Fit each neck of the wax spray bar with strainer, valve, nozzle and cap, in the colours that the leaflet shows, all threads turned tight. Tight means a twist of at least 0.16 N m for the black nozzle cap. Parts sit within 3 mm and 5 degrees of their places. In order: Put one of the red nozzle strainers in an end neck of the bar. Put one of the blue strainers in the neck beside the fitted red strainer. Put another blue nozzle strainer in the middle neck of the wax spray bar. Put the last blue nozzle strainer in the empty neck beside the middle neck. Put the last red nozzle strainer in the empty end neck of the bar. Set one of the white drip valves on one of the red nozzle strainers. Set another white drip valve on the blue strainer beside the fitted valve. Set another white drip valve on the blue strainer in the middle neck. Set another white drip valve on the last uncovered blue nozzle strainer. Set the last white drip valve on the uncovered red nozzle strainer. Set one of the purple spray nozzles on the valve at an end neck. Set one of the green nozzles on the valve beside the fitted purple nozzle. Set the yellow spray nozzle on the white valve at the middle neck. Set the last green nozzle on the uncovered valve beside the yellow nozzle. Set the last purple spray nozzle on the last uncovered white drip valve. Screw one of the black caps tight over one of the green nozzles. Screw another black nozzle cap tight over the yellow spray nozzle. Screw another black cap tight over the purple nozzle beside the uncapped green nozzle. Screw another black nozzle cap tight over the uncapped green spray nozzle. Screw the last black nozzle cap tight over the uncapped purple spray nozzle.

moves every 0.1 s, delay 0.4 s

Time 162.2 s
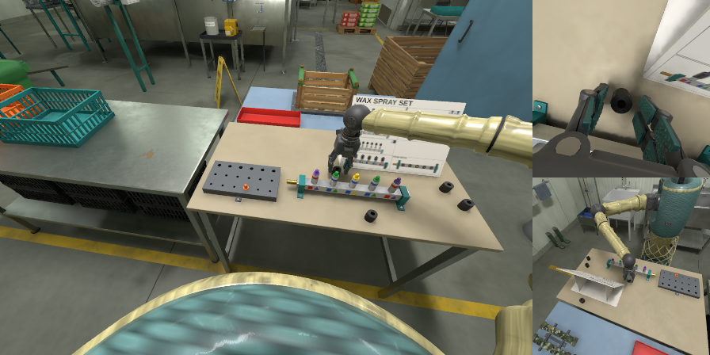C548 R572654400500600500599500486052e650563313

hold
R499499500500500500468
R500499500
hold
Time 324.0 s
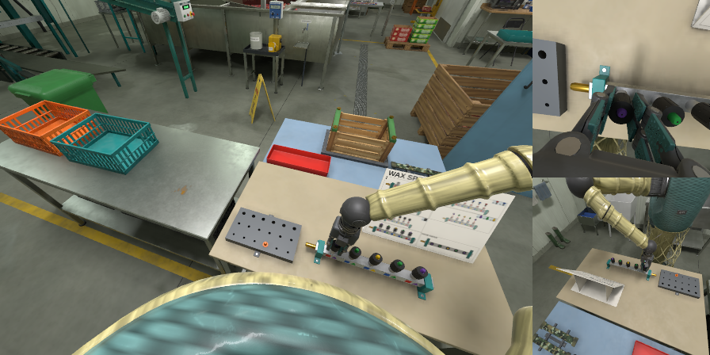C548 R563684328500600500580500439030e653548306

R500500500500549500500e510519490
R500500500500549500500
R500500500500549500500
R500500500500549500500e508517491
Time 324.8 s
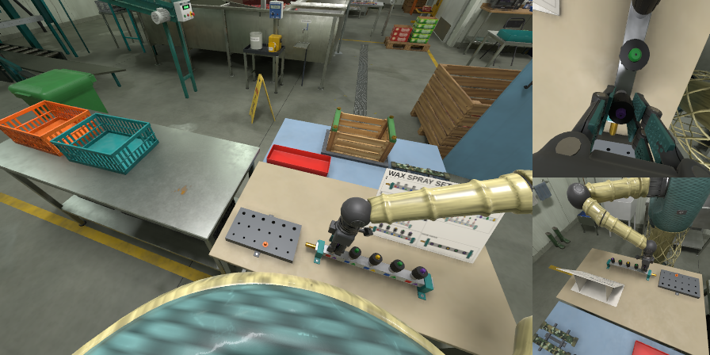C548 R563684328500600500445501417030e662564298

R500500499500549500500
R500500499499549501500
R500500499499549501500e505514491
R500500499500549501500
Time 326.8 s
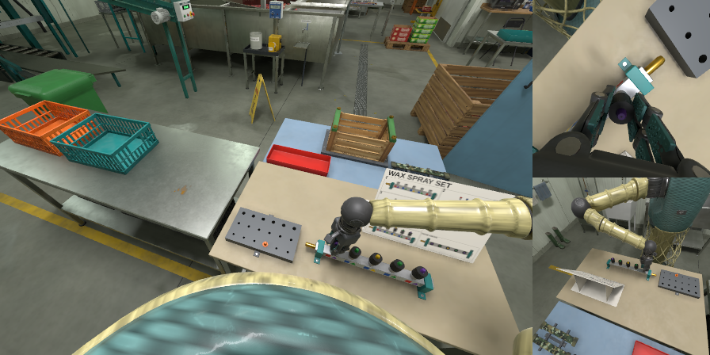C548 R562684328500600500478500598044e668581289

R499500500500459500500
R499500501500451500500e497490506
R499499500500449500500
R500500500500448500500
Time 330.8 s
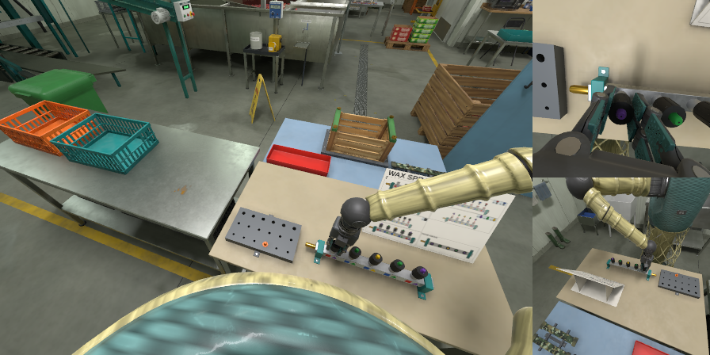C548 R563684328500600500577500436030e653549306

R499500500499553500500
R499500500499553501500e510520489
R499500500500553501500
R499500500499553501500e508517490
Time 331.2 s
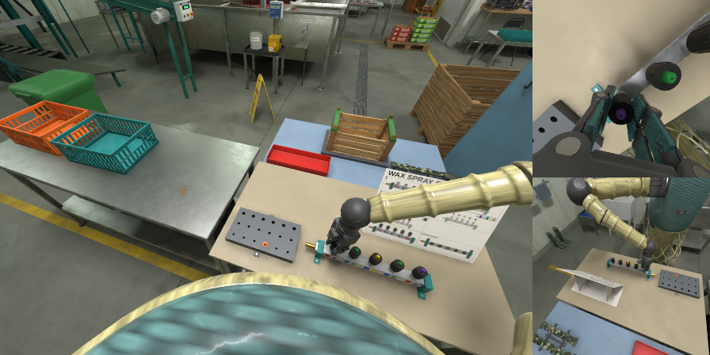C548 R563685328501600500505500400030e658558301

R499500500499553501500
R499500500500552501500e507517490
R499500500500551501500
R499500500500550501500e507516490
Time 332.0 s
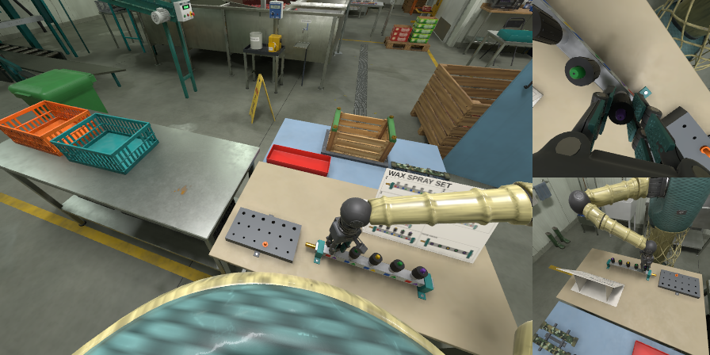C548 R562685328501600500400501498030e665572294

R500500500500550500500
R500500500500551500500
R500500500500551500500
R500500500500539500500e505511492
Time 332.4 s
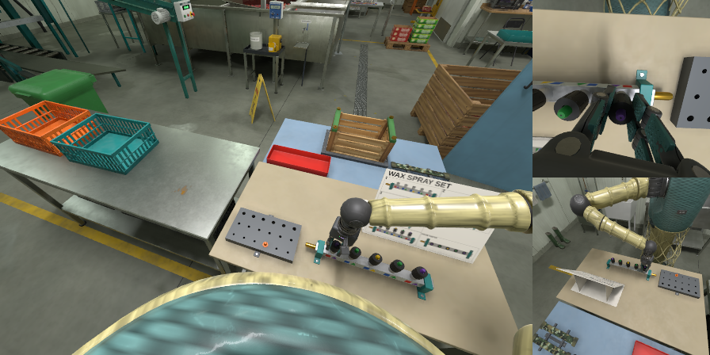C548 R562685328500600500427500569030e667578291

R500500500500518500500
hold
hold
R500500500500500500513
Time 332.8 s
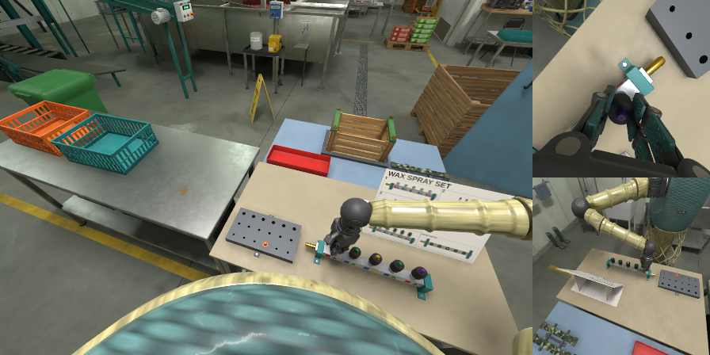C548 R562685328500600500490500599030e668583288

hold
hold
hold
R500499500500496500500
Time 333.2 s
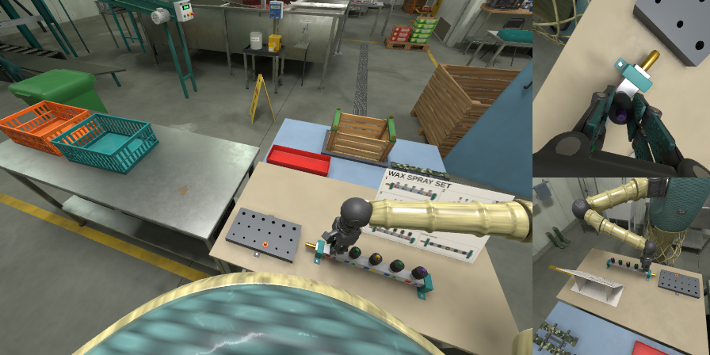C548 R562685328500600500494500600031e668583288

R500499499500478500500
R499500499500459500500
R499500500500451500500
R499500501500450500500
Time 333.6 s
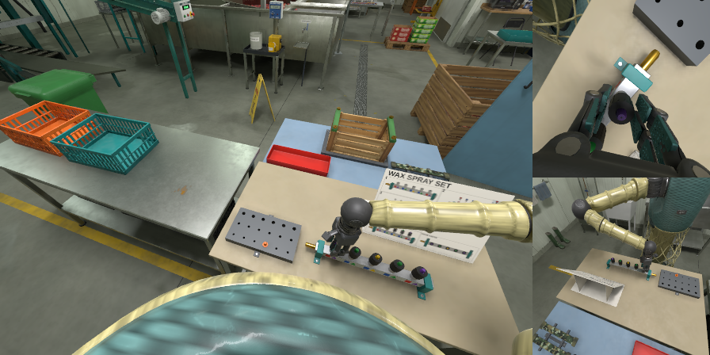C548 R563685328500600500491500600043e668583288

R499500500500450500500e498491505
R499499500500449500500
R500499500500449500500
R500499500500450500500
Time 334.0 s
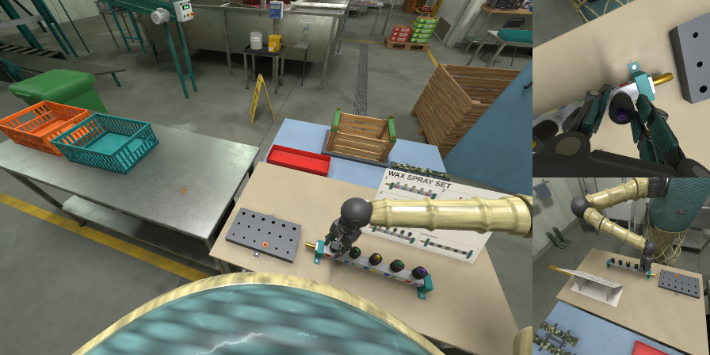C548 R563685328500600500430500571043e667578291

R499500500500450500500
R499500500500448501500e495489506
R499499500500447501500
R500499500501447500500
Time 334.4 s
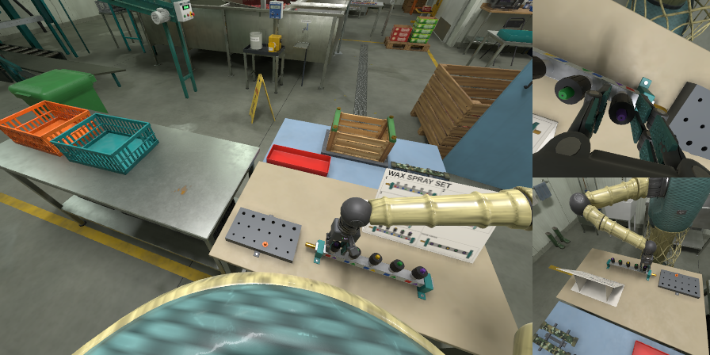C548 R563685328500600500400500502043e665572294

R499500500501447500500e492485509
R499500500500447500500
R499499500500447500500e493484508
R500499500500447500500
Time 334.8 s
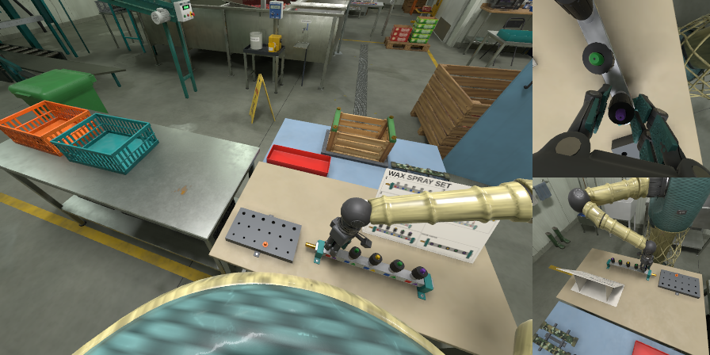C548 R562685328500600500430500429043e662566297

R500500500500448500500
R499500500500448500500e487482512
R499499500501447500500
R499499500501447500500e487479511
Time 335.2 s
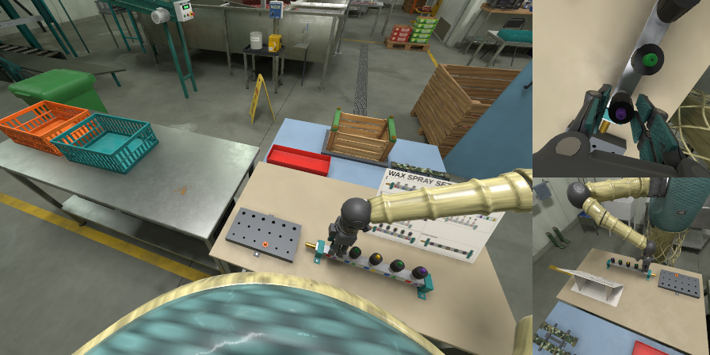C548 R563685328500600500504500400043e659559301

R499500500500447499500
R499500500500447499500e484480513
R499499500500447500500
R500499499500448500500
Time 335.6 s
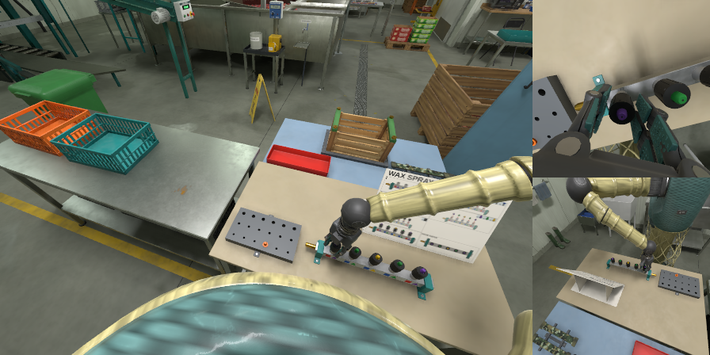C548 R563685328499600501575501434043e654550306

R500499500500462500500
R499500501500483500500
hold
R500500500500500500477
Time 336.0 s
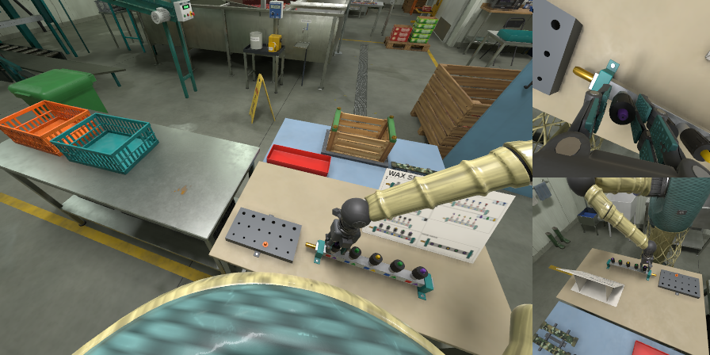C548 R562685328500600500600500509043e645540312

hold
hold
hold
hold
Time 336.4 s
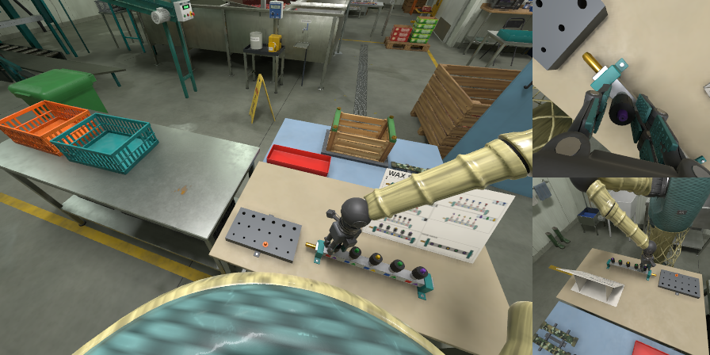C548 R562685328499600500597501524041e643538313

R499500500500514500500e509508495
R499500500500536500500
R499500500500550500500e520524487
R499500500500553500500
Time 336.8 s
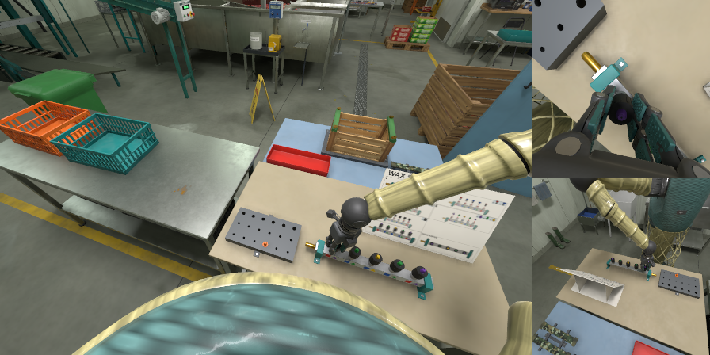C548 R563685328500600500597500524031e643538313

R499500500500553500500e518524487
R499500500499554500500
R499500500499553500500e515522488
R499500500499553500500
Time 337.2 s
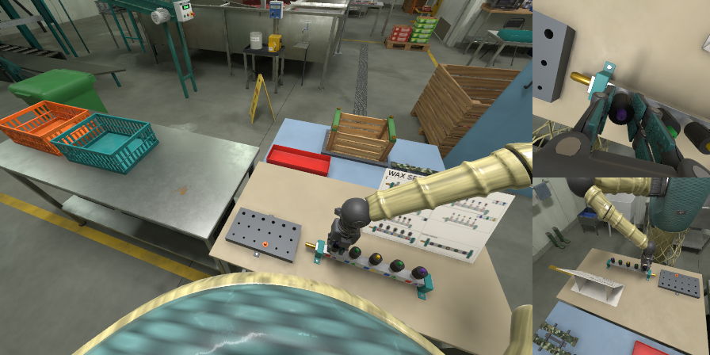C548 R562685328500600500591500460031e650546308

R499500500499553500500
R499500500499553500500e511518490
R499500500499553500500
R499500500499553500500e509518491
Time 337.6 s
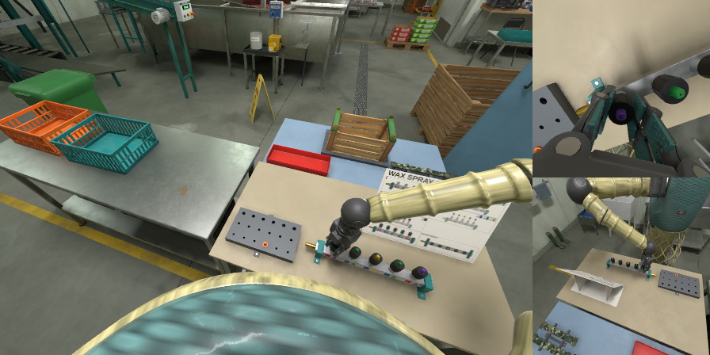C548 R563685328500600501533500405031e657556303

R499500500499553501500
R499500500499553501500
R499500500499552501500e507515491
R499500500499551501500
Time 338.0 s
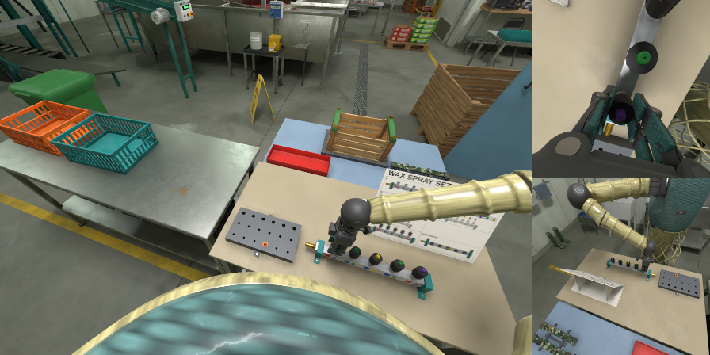C548 R563685328501600501454501411031e661564299

R499500500499551501500e507517490
R499500500500551501500
R500500500500551501500
R500500500500550501500
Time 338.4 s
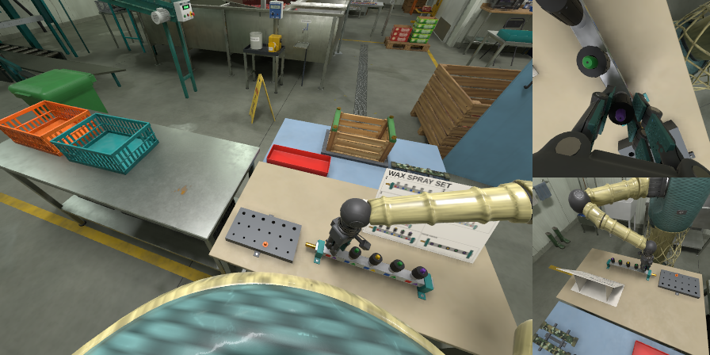C548 R563685328501600500404501471031e664570295

R500500500500550501500
R500500500500550501500e505515490
R500500500500550501500
R500500500500551501500
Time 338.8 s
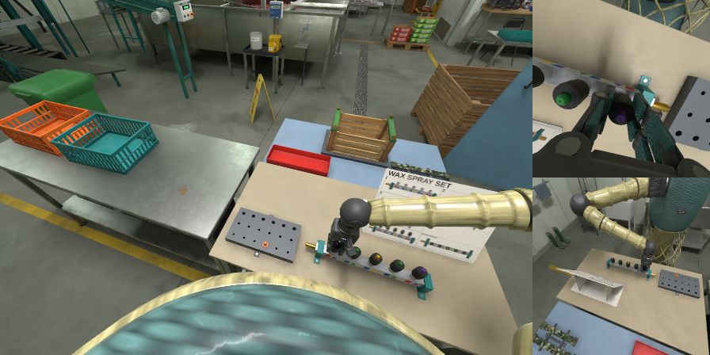C548 R563685328501600500412501547031e666576292

R500500500500546500500e505510492
R500500500500527500500
hold
hold
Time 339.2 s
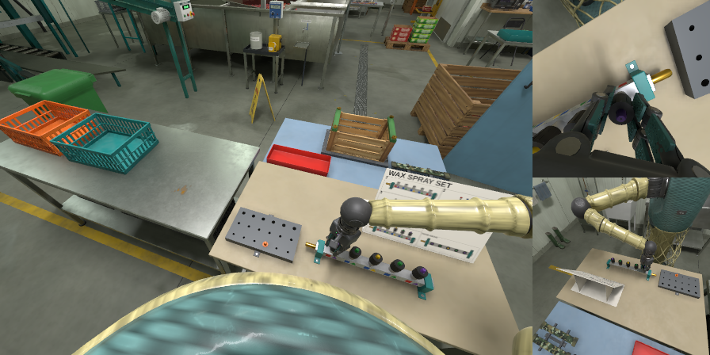C548 R562685328500600499470501595031e667581290

R500500500500500500512
hold
hold
hold
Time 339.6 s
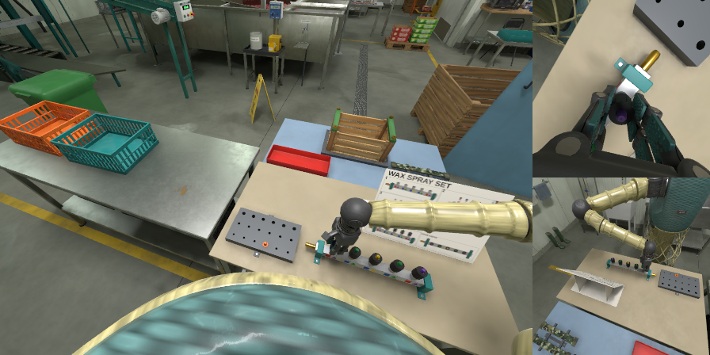C548 R562685328500600499494501600031e668584288

hold
R500499500501486500500
R500499500501465500500
R499500500500453500500e498492505
R499500500500450500500
